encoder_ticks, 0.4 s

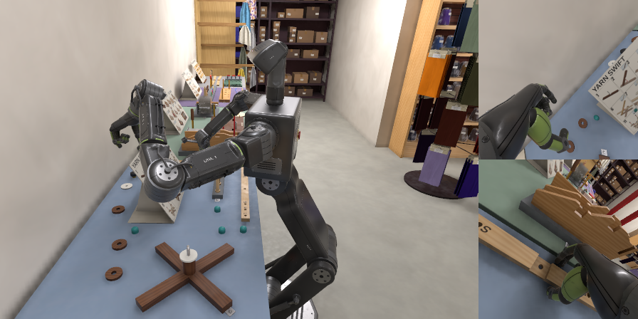R joints 83 52 -121 93 -129 78 -44, 468 -410 15, 0 0 -100, 20 -98 0, 52, tips 15 14 125, 23 80 125, 7 81 125, -10 40 66, -21 39 59. L joints 81 59 -46 117 71 -102 48, 459 269 375, 0 0 -100, -100 0 0, 38, tips 15 -11 114, 15 -83 115, 6 -43 74, -10 -40 66, -21 -39 59. Torso joints 461. Base. Camera -132 1087 772, 23 -88 -42, -97 -26 1
2997,2642,671,3103,583,2934,1544,52,15,14,125,23,80,125,7,81,125,-10,40,66,-21,39,59,2964,2718,1525,3384,2852,893,2590,38,15,-11,114,15,-83,115,6,-43,74,-10,-40,66,-21,-39,59,461,0,0,2048

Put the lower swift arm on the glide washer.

2997,2642,671,3103,583,2934,1543,40,15,20,125,23,75,125,7,76,125,-10,40,66,-21,39,60,2964,2718,1525,3384,2852,893,2590,38,15,-11,114,15,-83,115,6,-43,73,-10,-40,66,-21,-39,59,461,0,0,2048
